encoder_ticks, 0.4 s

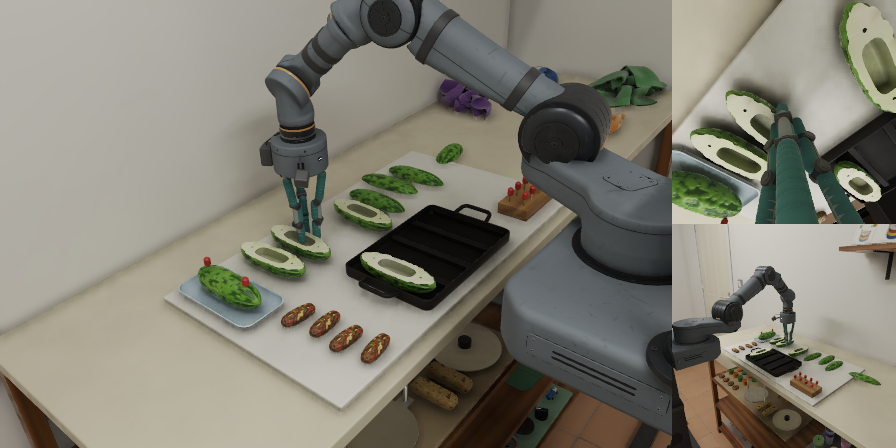R joints 26 -39 53 78 -16 57 -2, 639 25 45, 0 -1 -100, 0 -100 1, 18. Torso joints 807. Base. Camera -132 727 671, 61 -61 -51, -73 -68 -6
2346,1609,2653,2940,1870,2693,2025,18,807,0,0,2048

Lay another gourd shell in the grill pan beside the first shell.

2351,1606,2613,2958,1862,2718,2015,16,807,0,0,2048
